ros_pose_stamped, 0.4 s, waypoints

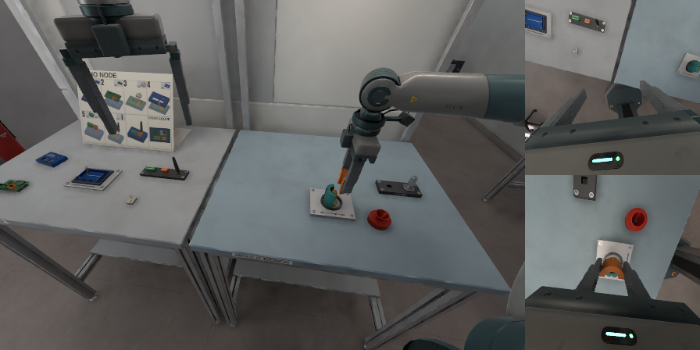R 502 -361 102, 0 0 -100, -92 39 0, 49. L 553 96 322, 0 0 -100, 0 -100 0, 128. Camera 135 -22 519, 72 -18 -67, -25 -97 0
right_pose: {position: {x: 0.5021, y: -0.3610, z: 0.1017}, orientation: {x: -0.554, y: 0.833, z: -0.001, w: 0.000}}
right_gripper: {position: 0.0492}
left_pose: {position: {x: 0.5533, y: 0.0957, z: 0.3220}, orientation: {x: -1.000, y: -0.001, z: 0.001, w: 0.001}}
left_gripper: {position: 0.1280}

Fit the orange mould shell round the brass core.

right_pose: {position: {x: 0.4994, y: -0.3563, z: 0.0592}, orientation: {x: -0.552, y: 0.834, z: 0.002, w: -0.002}}
right_gripper: {position: 0.0357}
left_pose: {position: {x: 0.5544, y: 0.0959, z: 0.3214}, orientation: {x: -1.000, y: -0.001, z: 0.001, w: 0.000}}
